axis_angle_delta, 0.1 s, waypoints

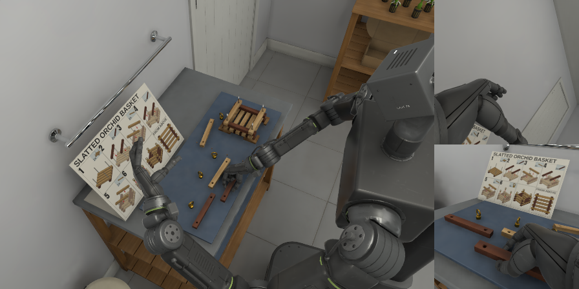R 449 -112 26, 10 50 -86, 99 -14 3, 11, tips 13 22 104, 13 54 106, 5 37 62, -8 33 55, -18 33 50. L 567 116 510, -7 -99 15, -95 2 -30, 81, tips 13 10 103, 18 -89 104, 3 -89 105, -11 -90 102, -24 -88 86. Base. Camera 280 551 1195, 19 -57 -80, -95 -30 0

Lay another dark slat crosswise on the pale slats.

right position: 0.0 0.0 0.1; rotation: -0.97 -0.19 -0.17 0.1; gripper: 0.5; thumb: -0.1 0.4 0.0; index: 0.0 -0.6 0.0; middle: 0.0 0.0 -0.1; ring: 0.0 0.0 -0.1; little: 0.0 0.0 0.0
left position: 0.0 0.0 0.0
base: 0.0 0.0 0.0
